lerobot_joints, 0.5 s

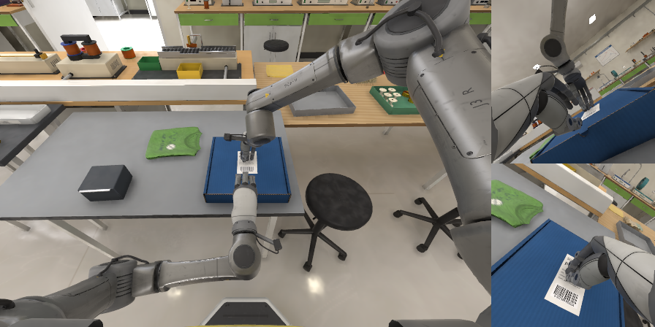R joints 103 30 -116 89 -111 40 -80, 633 4 83, -10 13 -99, 99 0 -10, 0, tips 18 46 134, 25 57 135, 6 53 135, -12 55 131. L joints 20 19 -77 109 -69 -86 87, 492 -7 99, 82 3 -57, -57 -2 -82, 27, tips 15 -29 134, 25 -72 135, 7 -72 135, -11 -73 132. Torso joints 728. Base. Head 0 49. Camera 133 0 624, 66 0 -75, 0 -100 0
{"right_j1.pos": 102.8, "right_j2.pos": 29.9, "right_j3.pos": -116.3, "right_j4.pos": 88.8, "right_j5.pos": -111.3, "right_j6.pos": 40.0, "right_j7.pos": -80.0, "right_grip.pos": 0, "right_thumb_x.pos": 17.8, "right_thumb_y.pos": 45.7, "right_thumb_z.pos": 134.0, "right_index_x.pos": 24.6, "right_index_y.pos": 57.2, "right_index_z.pos": 135.1, "right_middle_x.pos": 6.1, "right_middle_y.pos": 53.4, "right_middle_z.pos": 134.5, "right_ring_x.pos": -11.5, "right_ring_y.pos": 55.0, "right_ring_z.pos": 131.1, "left_j1.pos": 20.5, "left_j2.pos": 19.0, "left_j3.pos": -77.1, "left_j4.pos": 109.0, "left_j5.pos": -68.7, "left_j6.pos": -86.3, "left_j7.pos": 86.5, "left_grip.pos": 26, "left_thumb_x.pos": 15.1, "left_thumb_y.pos": -29.2, "left_thumb_z.pos": 133.8, "left_index_x.pos": 24.7, "left_index_y.pos": -72.3, "left_index_z.pos": 135.5, "left_middle_x.pos": 7.0, "left_middle_y.pos": -72.1, "left_middle_z.pos": 135.0, "left_ring_x.pos": -11.1, "left_ring_y.pos": -73.0, "left_ring_z.pos": 131.6, "t1.pos": 728.1, "forward.pos": 0.0, "left.pos": 0.0, "turn_left.pos": 0.0, "pan.pos": 0.1, "tilt.pos": 48.7}

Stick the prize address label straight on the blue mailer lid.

{"right_j1.pos": 102.0, "right_j2.pos": 29.4, "right_j3.pos": -116.4, "right_j4.pos": 88.8, "right_j5.pos": -112.6, "right_j6.pos": 40.1, "right_j7.pos": -78.8, "right_grip.pos": 0, "right_thumb_x.pos": 18.8, "right_thumb_y.pos": 48.7, "right_thumb_z.pos": 133.0, "right_index_x.pos": 24.1, "right_index_y.pos": 55.0, "right_index_z.pos": 134.3, "right_middle_x.pos": 6.1, "right_middle_y.pos": 53.7, "right_middle_z.pos": 135.0, "right_ring_x.pos": -11.5, "right_ring_y.pos": 55.2, "right_ring_z.pos": 131.2, "left_j1.pos": 20.2, "left_j2.pos": 19.2, "left_j3.pos": -77.4, "left_j4.pos": 109.4, "left_j5.pos": -69.0, "left_j6.pos": -86.1, "left_j7.pos": 86.5, "left_grip.pos": 26, "left_thumb_x.pos": 15.2, "left_thumb_y.pos": -28.9, "left_thumb_z.pos": 133.8, "left_index_x.pos": 24.7, "left_index_y.pos": -72.3, "left_index_z.pos": 135.5, "left_middle_x.pos": 7.0, "left_middle_y.pos": -72.2, "left_middle_z.pos": 135.0, "left_ring_x.pos": -11.0, "left_ring_y.pos": -72.6, "left_ring_z.pos": 131.5, "t1.pos": 728.0, "forward.pos": 0.0, "left.pos": 0.0, "turn_left.pos": 0.0, "pan.pos": 0.1, "tilt.pos": 48.7}
